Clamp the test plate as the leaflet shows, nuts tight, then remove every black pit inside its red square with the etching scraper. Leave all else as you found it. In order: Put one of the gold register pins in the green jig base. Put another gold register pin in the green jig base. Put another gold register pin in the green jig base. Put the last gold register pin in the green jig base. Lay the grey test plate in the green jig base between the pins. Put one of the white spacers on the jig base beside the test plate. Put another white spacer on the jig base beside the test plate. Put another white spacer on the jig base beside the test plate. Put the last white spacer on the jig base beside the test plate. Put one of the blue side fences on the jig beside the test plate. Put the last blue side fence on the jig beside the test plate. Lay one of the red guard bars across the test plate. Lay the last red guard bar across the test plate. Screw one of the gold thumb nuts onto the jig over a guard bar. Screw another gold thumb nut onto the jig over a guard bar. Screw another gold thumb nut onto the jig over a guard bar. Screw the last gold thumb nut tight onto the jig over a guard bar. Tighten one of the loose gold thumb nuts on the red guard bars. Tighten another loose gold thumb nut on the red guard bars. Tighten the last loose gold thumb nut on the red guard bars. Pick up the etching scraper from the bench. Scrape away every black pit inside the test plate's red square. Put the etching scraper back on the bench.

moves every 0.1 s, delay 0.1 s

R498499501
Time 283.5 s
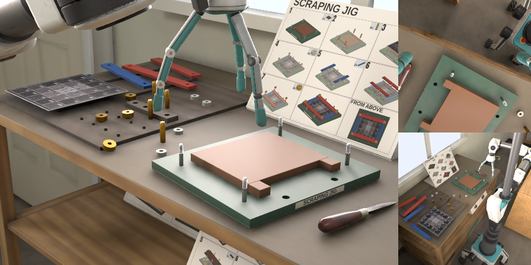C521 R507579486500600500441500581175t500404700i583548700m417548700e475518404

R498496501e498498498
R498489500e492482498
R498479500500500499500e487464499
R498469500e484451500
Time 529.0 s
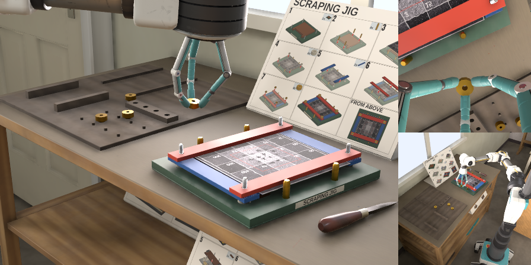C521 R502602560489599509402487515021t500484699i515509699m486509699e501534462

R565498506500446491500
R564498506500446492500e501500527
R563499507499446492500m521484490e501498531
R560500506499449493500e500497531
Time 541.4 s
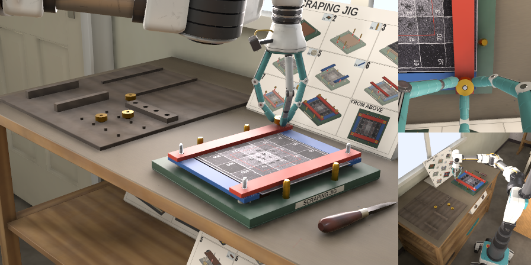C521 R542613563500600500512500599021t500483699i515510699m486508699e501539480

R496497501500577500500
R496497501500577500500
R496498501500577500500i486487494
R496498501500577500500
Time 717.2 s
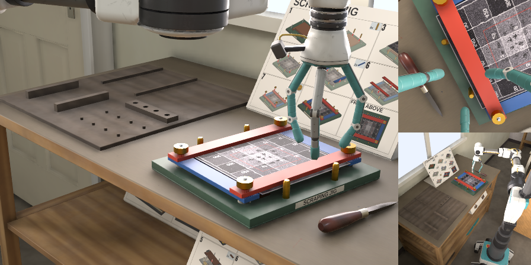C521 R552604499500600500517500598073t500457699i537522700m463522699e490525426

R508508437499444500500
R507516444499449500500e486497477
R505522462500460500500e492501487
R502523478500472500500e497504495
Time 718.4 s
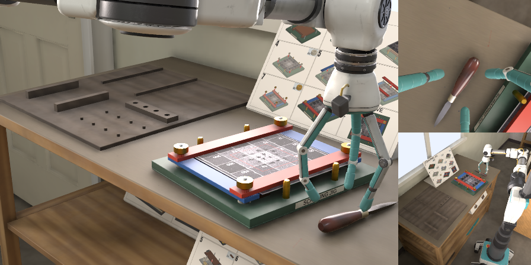C521 R556615475500600500442500582073t500457699i537522700m463522699e485523418

R504525504
R502523502
R500518500
R499511499
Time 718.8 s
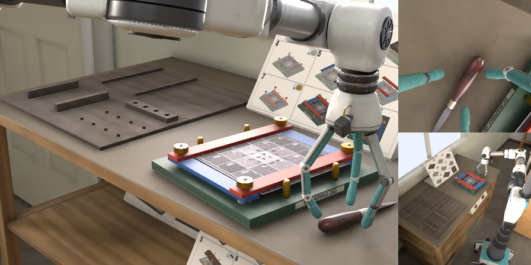C521 R557623476499600500442500582073t500457699i537522700m463522699e487525421

R499505500500499499500
hold
hold
hold
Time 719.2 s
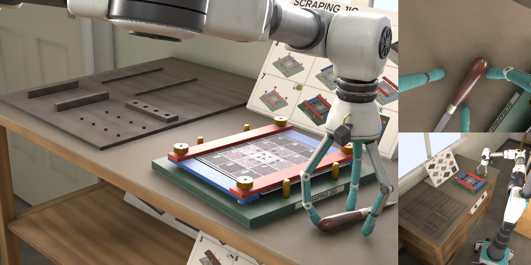C521 R558625476500600500442500581073t500457699i537522700m463522699e487525421

Rt500514500i498499500m504497500
Rt500514501
Rt500518499i498499500
Rt500518498
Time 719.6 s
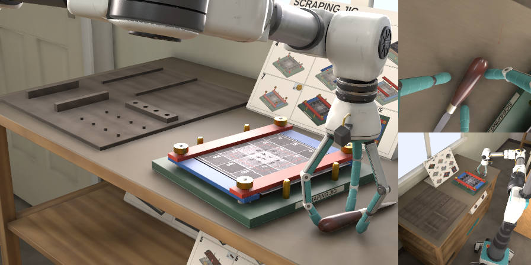C521 R558625476500600500442500581058t500473700i535521700m467519699e487525421

Rt500518497
Rt500517497
Rt500516497
Rt500516497i500498500
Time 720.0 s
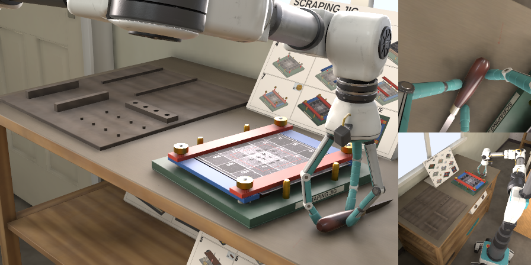C521 R558625476500600500442500581046t500493697i535523700m467521699e487525421

Rt500517496i500495499m500497501
Rt500517495i499490499m500492501
Ri498485498m500487500
Rt500515494i498480497m500482498
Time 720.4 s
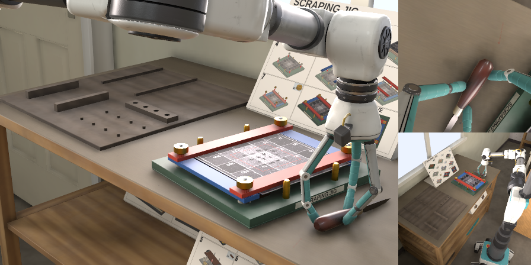C521 R558625476500600500442500581045t500497698i536525700m467524700e487525421

Ri496477497m500479497
hold
R499492500
R499479500
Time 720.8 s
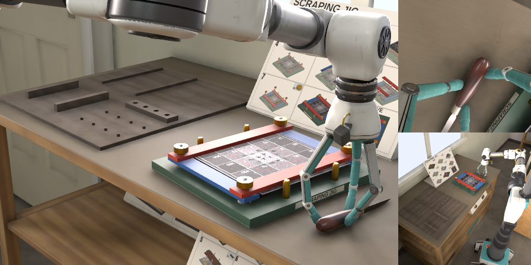C521 R558624476500600500442500581045t500492700i536519699m467519700e487525421

R496463503500501500500
R490450509
R479449518
R468458530500501500500
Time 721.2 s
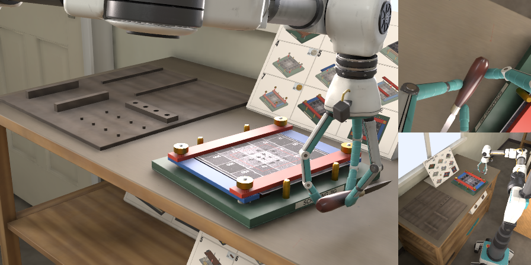C521 R556612478500600500442500582045t500491700i536519699m467518699e486523418

R459471540500502500500
R454482546
R452490548500502501500
R450495548500502501500
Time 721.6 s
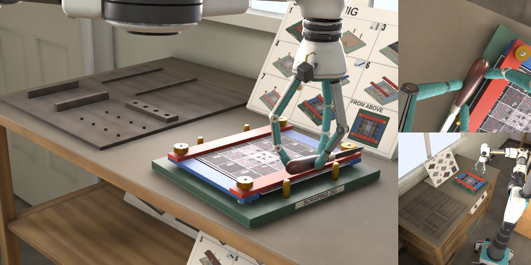C521 R542604492501600500444501583045t500491700i536519699m467518699e486523419

R450497549
R450499549
R453503546500501501500
R458509541500502501500
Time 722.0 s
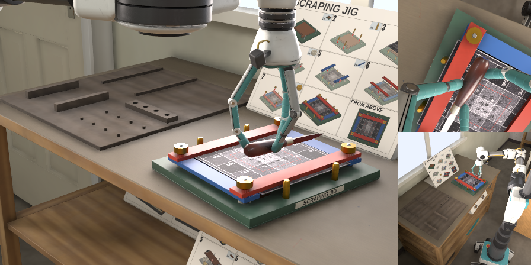C521 R527604508500600499445501584045t500491700i536519699m467518699e489524424

R467515532
R478519520
R488517510501501500500
hold
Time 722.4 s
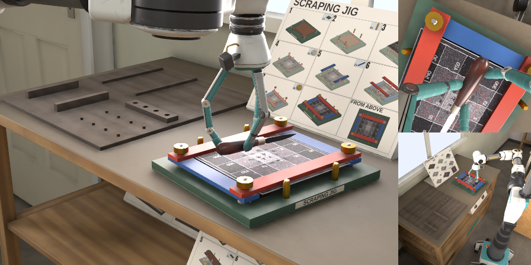C521 R519610516500600499447501585045t500491700i536519699m467518699e492527429

hold
hold
hold
R499503499
R499507499
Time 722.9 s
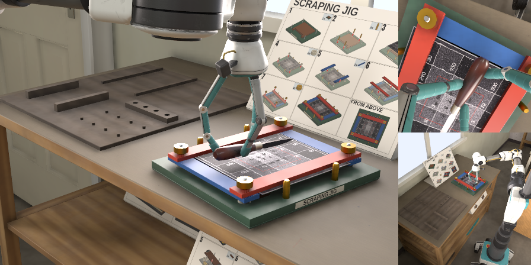C521 R518611517500600500447500585045t500491700i536519699m467518699e492527429

R499511499
R498510500
R498507500
hold
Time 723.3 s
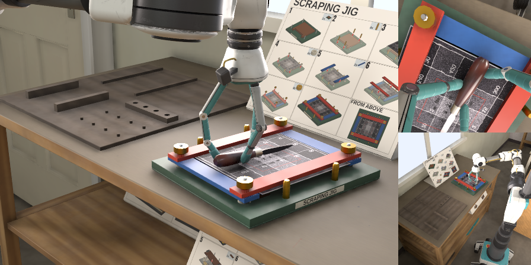C521 R518615516500600500447500585045t500492700i536519699m467518699e492527429

hold
hold
Rt500487500i504502500m493504500
Rt500490498i505503500m489506500
Rt500492497i507505500m487508500
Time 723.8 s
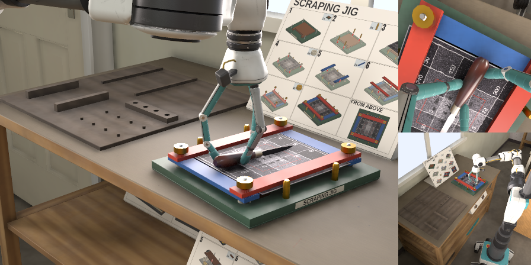C521 R518615517500600500447500585051t500486699i537518699m464519699e492527430

Rt500487499i502503500m497503500
Rt500482501i499500500m504498500
Rt500481502m507497500
Ri498500500m505498500
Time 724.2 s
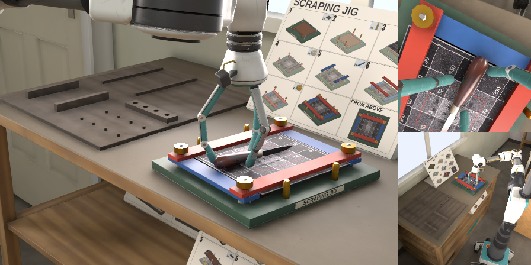C521 R518616517500600500447500585071t500467698i540522699m459523699e492527429

hold
hold
R502489502500499500500t500502500i498499500m502499500
R506481506t500508500i493496500m507496500
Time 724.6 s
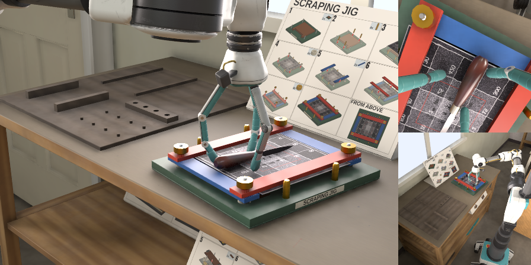C521 R518615517500600500447500585072t500460699i539522699m463522699e492527430

R515480514499498501500t500511500i490494500m510494500
R522487520499497501500t500511500i490494500m510494500e512504524
R528494525499496501500t500504500i490494500m504497500e514505533
R530497526499496501500t500503500i496498500m504497500
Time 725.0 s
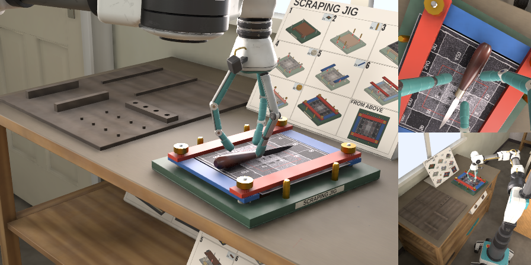C521 R525611522498600499444500583046t500473699i527515699m474515700e495528436

R527498523499496501500i496498500m504498500
R522499519t500507499i492496498m510495498
R514499512499498500500t500500501i499499500m502499500
Rt500498501i501500501
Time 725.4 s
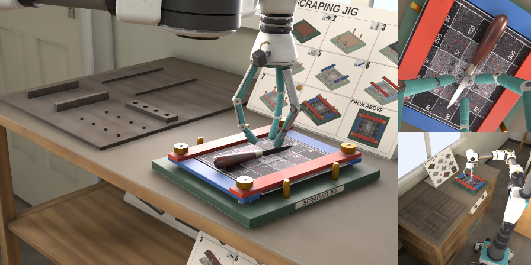C521 R533611529497600498441500581033t500477699i520512698m481511698e498530445

R501498502
hold
Rm499501500
hold
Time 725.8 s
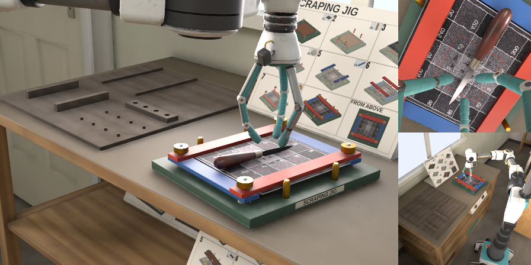C521 R533610529497600498441500581040t500474700i523513700m478513699e498530447

R499502499
R499508499
R499513499501501500500
R499515500
R499511500
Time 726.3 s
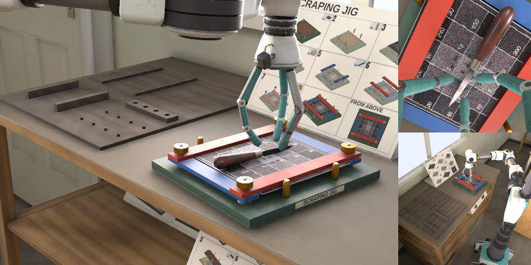C521 R534613529497600498441500581040t500474700i523513700m477513699e498531446

R499506500
hold
hold
hold
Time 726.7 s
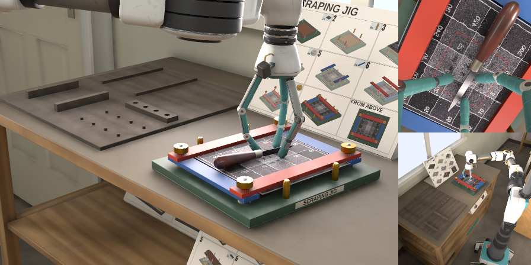C521 R534616529497600498442500581040t500474700i523513700m477513699e498531447

R498499499
R498500499
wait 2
R498498500t500506500i495497500m504498501
R498496500
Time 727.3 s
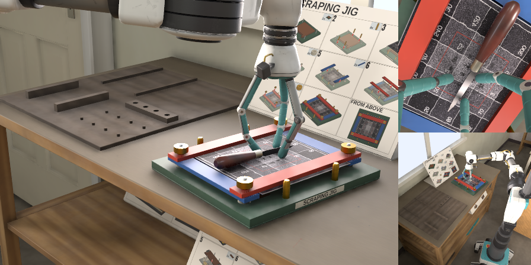C521 R534616529497600499442500581038t500475700i522512700m477513699e498531446

Rt500506500i495497500m504497500
Rt500506500i495497500m505497500
R499497500t500506500i495497500m505497500
Rt500506500i495497500m505497500
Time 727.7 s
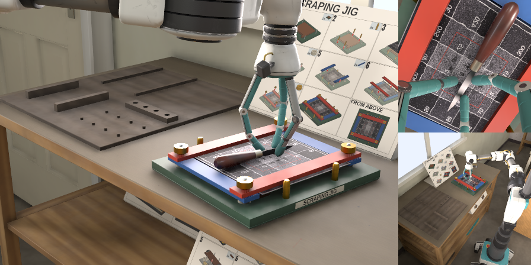C521 R534616529497600498442500581022t500484700i515508700m484509700e498531446

Rt500506500i495497500m505497500
Rt500506500i495497500m505497500
Rt500501499i495497499m505497499
Ri494496499m501499499
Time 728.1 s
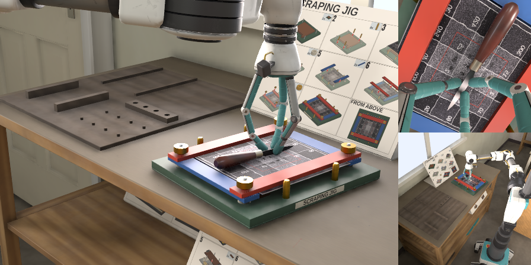C521 R534615529497600498442500581012t500487700i510507700m489507700e498531446

hold
Ri495496500
Rt500501500i495496500
Ri498497499
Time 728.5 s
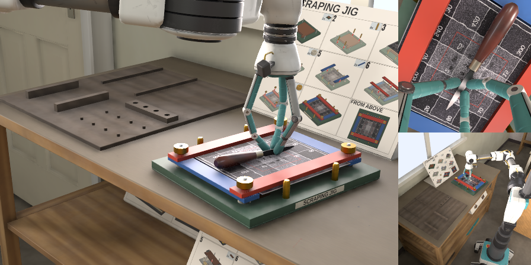C521 R534615529497600498442500581010t500486700i506505701m489506699e498531446

Rt500510497i489491494m512493496
Rt500520492i478485487m523487490
R498500500t500526489i472481483m528484486
R498503500t500520492i477485487m521487489
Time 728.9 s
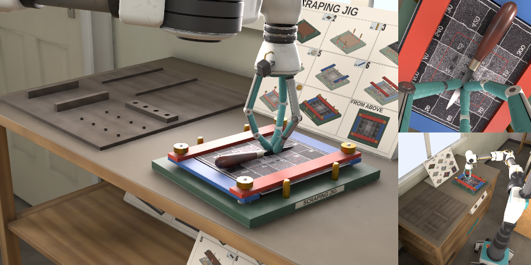C521 R534615529497600499442500581001t500491697i503504699m495504698e498531446

Rt500512496i483488491m514491493
Rt500505499i490491494m507494496
Rt500502501i495494497m503497499
hold
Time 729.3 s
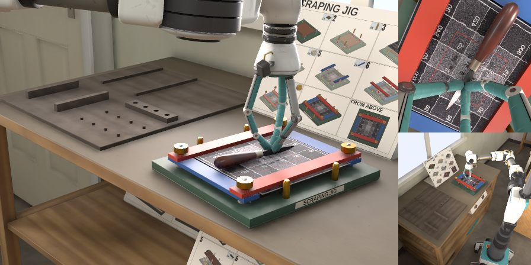C521 R534615529498600499442500581002t500491697i503505699m494505698e498531447

Rt500503500
Rm504497498
R494503503500495500500
R488502509500488500500
